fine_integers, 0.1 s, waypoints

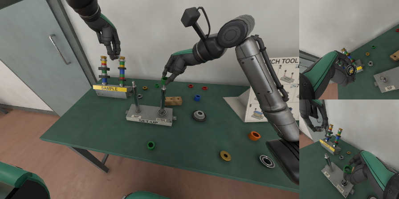R 504 43 241, -18 46 -87, 92 38 1, 15, tips 16 26 124, 16 67 126, 6 45 63, -10 43 56, -22 42 51. L 535 258 315, 0 0 -100, -99 -17 0, 34, tips 15 -21 124, 23 -69 125, 7 -70 125, -10 -43 56, -22 -42 51. Base. Head 13 33. Camera 159 21 444, 71 19 -67, 23 -97 -4
50389,4331,24076,-14892,-22342,-4036,1475,1579,2629,12399,1611,6675,12590,633,4533,6256,-1020,4275,5602,-2207,4224,5065,53522,25835,31451,-24033,20194,35,3389,1510,-2088,12439,2336,-6928,12541,657,-7028,12526,-1037,-4314,5557,-2192,-4167,5062,0,0,0,2309,5783

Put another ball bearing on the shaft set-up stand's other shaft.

50279,4610,23337,-14913,-22265,-4083,36,1746,4308,11907,1741,5031,12028,633,4455,6328,-1055,4220,5592,-2170,4225,5052,53534,25764,31446,-24041,20169,36,1962,1765,-4505,11829,2157,-5541,12152,575,-6004,12123,-1060,-4346,5535,-2136,-4120,5147,2,-6,-2,2309,5783
